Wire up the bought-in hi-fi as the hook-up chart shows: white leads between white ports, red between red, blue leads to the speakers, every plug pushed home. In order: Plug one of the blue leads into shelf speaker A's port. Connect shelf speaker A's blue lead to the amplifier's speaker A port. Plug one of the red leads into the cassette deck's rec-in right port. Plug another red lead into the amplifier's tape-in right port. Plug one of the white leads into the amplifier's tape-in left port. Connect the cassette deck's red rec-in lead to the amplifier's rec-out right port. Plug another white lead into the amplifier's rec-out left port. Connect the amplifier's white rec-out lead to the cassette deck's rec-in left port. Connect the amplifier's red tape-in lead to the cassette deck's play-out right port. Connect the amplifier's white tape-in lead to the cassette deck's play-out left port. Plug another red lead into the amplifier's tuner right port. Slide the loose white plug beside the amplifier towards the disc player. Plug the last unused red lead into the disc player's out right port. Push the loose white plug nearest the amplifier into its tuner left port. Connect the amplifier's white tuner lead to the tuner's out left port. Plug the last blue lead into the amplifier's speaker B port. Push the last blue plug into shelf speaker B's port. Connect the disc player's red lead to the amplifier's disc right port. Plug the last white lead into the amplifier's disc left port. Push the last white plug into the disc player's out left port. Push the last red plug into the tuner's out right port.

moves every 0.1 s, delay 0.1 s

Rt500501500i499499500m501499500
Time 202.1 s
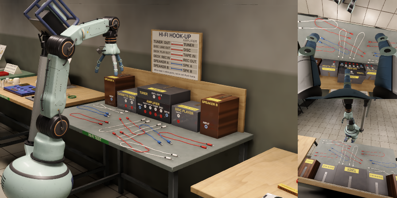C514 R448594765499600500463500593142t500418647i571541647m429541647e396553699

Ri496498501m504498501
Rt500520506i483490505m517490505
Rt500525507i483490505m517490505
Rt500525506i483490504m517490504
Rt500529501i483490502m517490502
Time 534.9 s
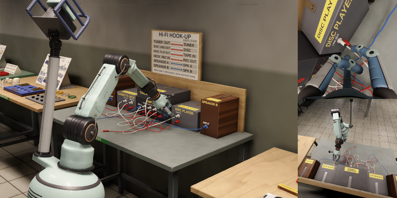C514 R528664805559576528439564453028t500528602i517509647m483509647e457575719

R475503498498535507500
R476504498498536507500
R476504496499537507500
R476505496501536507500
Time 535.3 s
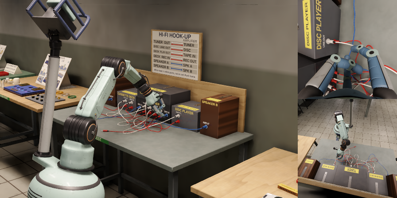C514 R518665802557582495418556491028t500528602i516509647m483509647e454584729

R476505496502536506500
R475504496502536505500
R476504496501536504500
R476504496501537503500
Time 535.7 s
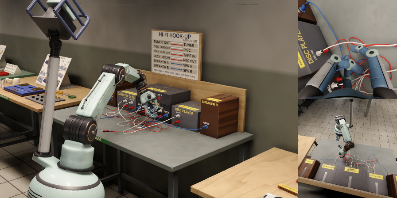C514 R507666800541586471421550536028t500528602i516509647m483509647e453596738

R476504495502537502500
R476504495502536501500
R475503495501537500500
R475503495500537500500
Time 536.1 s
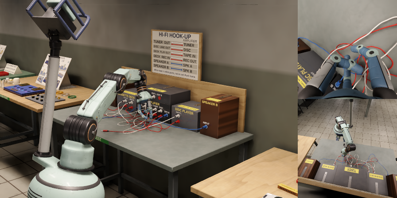C514 R496667798520588456452548574028t500528602i516509647m483509647e454608744

R476504495500536500500
R476504494500536500500
R476503494499537500500
R476503495498537500500
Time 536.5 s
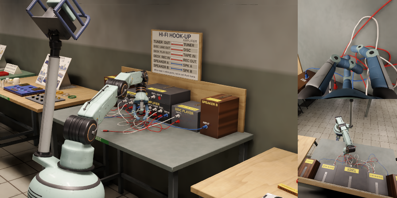C514 R485668796496588452498548588028t500528602i516509647m483509647e456613745

R476504495497537501500
R476504495497536501500
R476505495496536502500
R477505496496536503500
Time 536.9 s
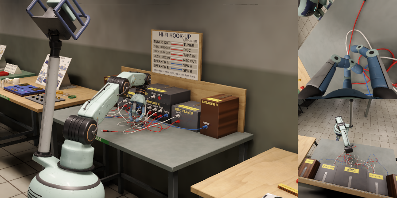C514 R473670794470585457543553574028t500528602i516509647m483509647e458607742

R477505496496537503500
R477505495496537504500
R477505495497536505500
R478505495497536506500
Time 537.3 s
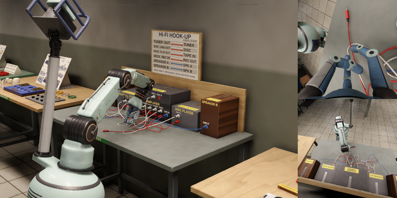C514 R462672792447581474571559538028t500528602i516509647m483509647e460595734

R478506495498536507500
R478506495499535507500
R479506494499533507500
R481506495500530507500
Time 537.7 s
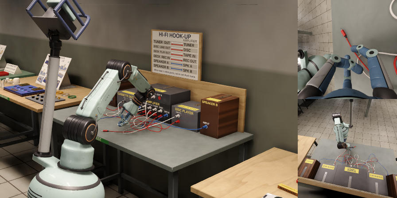C514 R452675791433574503574567498028t500528602i516509647m483509647e460582724

R486505496500523505500
R491502497500515503500
R496501499
hold
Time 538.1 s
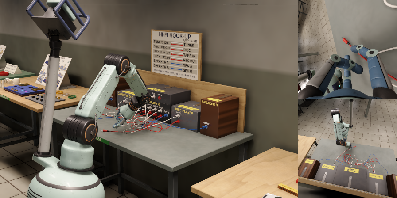C514 R448676790432571519568571480028t500528602i516509647m483509647e459576719

hold
hold
R495502501
R490506503500498500500
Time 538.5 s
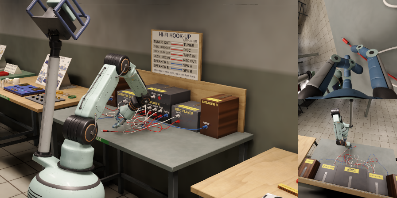C514 R447676790432571519568571480028t500528602i516509647m483509647e459577719

R483511505501496500500
R479514507501496500500
R482515505500497500500
R488516503500498500500
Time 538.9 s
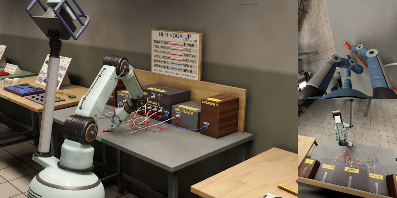C514 R440682792431571516569571485028t500528602i516509647m483509647e457580723

R494513502500499500500
R498510500
R500506500
R499504500i501505501m500506501
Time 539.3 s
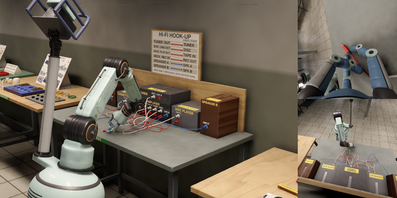C514 R438686793431571515569571485025t500528602i516506646m484505645e457582725

Ri502509502m499511502
Ri502513503m499515503
Ri489502500m511504500
Ri485496494m515497494
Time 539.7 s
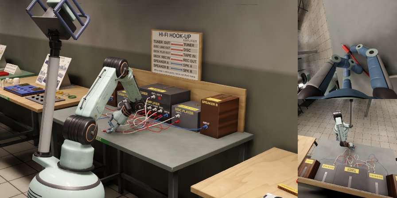C514 R438685793431571515569571485025t500528602i516507646m485507646e457581725

hold
Ri495500498m505500498
Ri496503499m503504500
Ri497504500
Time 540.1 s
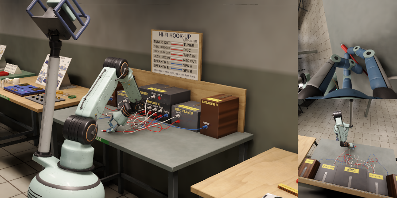C514 R438686793431571515569571485016t500528602i509504644m491504644e457582726

Rt500500499i498503500m502504501
hold
hold
Rt500500499i495502499
Ri493500497
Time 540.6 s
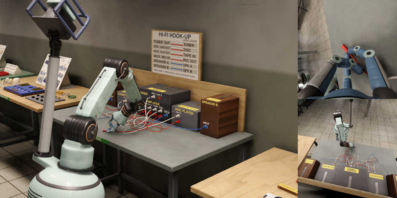C514 R438686793431571515569571485016t500528601i509505644m491504644e457582726

Ri491500497
Rt500500501i490499496
Rt500500502i489499496
Ri489499495
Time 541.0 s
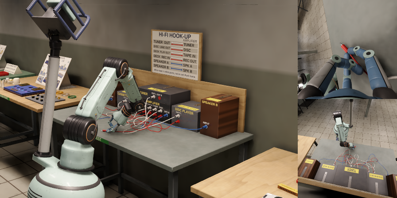C514 R438686793431571515569571485016t500528601i508504644m491504644e457582726

R500497499m503504500
R500493499t500500498
R500490500i491498496m508501497
R500490500i492498496m512498495
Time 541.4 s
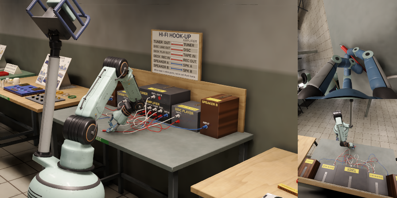C514 R438684793431571515569571485016t500528601i505505643m488507646e457580724

R500494500i491498496m513497494
Ri490499496m514497494
hold
hold
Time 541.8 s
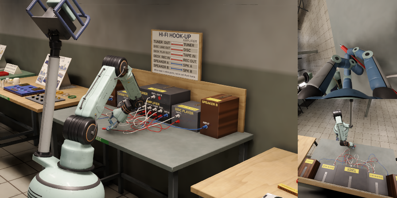C514 R438682793431571515569571485015t500528600i506505645m492506645e456580724

hold
hold
Rt500500502i489492492m513491491
Rt500500499i489492491m514491490
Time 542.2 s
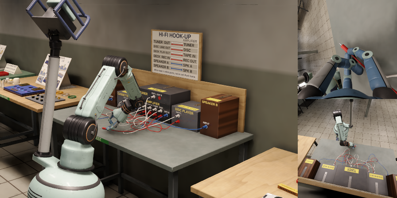C514 R438682793431571515569571485014t500528600i506505645m492506645e456580724

hold
Ri488499494m513498493
hold
Rt500500501m513500494
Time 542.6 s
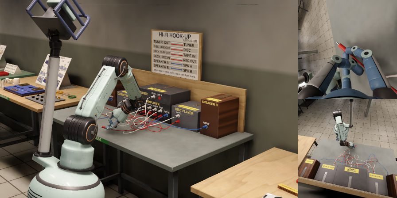C514 R438682793431571515569571485012t500528599i507499644m493500643e456580724

Rm512499493
hold
hold
R500493500
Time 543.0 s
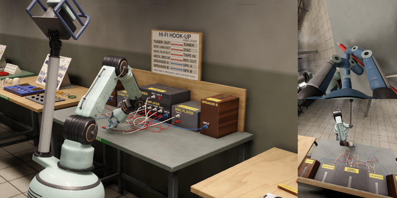C514 R438682793431571515569571485012t500528600i507500644m493501644e456580724

R501485501500498499500
R504477504500490496500
R508473506499481492500
R512473509499473488500
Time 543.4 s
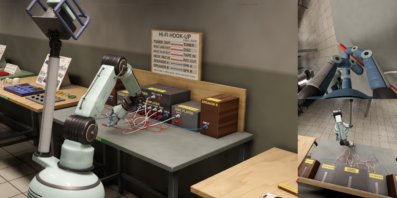C514 R439674794433574508573568493012t500528600i507500644m493501644e455578724

R513475511501469485500
R514476512503467485500
R514477511504466485500
R514479510505466487500
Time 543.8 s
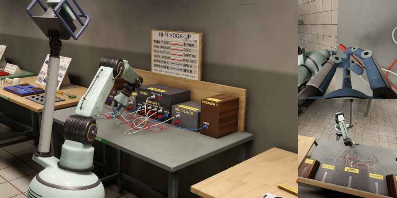C514 R446664798452586483580551531012t500528600i507500644m493501644e450583730

R515480510506465489500
R516483510507465491500
R516486510507465493500
R517488510507463495500
